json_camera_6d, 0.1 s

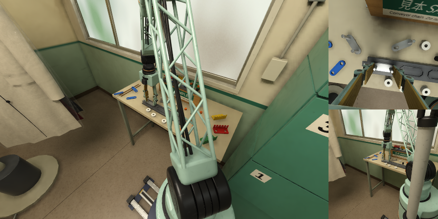R -107 -73 990, -2 75 66, 79 42 -44, 70. Base. Camera 665, 0 -74 -68
{"arm": {"position": [-0.107, -0.073, 0.990], "rotation": [0.609, -0.515, 0.603, 0.793, 0.417, -0.444], "gripper": 0.070}, "base": [0.000, 0.000, 0.000]}

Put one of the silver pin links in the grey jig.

{"arm": {"position": [-0.108, -0.072, 0.990], "rotation": [0.610, -0.542, 0.579, 0.793, 0.414, -0.448], "gripper": 0.059}, "base": [0.000, 0.000, -0.001]}
